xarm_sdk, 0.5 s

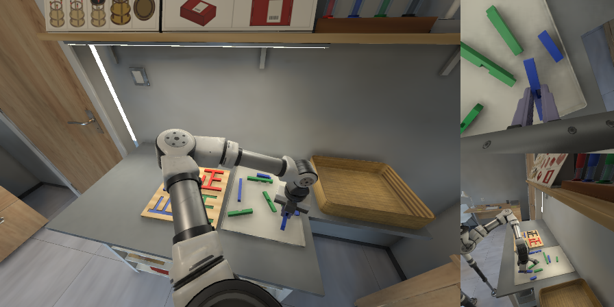R 591 -195 50, 1 -1 -100, -39 -92 0, 13. Base. Head 3 38. Camera 256 4 599, 79 4 -62, 5 -100 0
arm.set_servo_cartesian([590.5, -194.6, 50.1, 179.9, -0.6, -23.1])
arm.set_gripper_position(103)
base.move(0.0, 0.0, 0.0)
head.move(3.0, 38.0)

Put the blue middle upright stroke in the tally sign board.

arm.set_servo_cartesian([604.3, -79.6, 68.7, 180.1, -0.3, -19.2])
arm.set_gripper_position(0)
base.move(0.1, 0.0, 0.0)
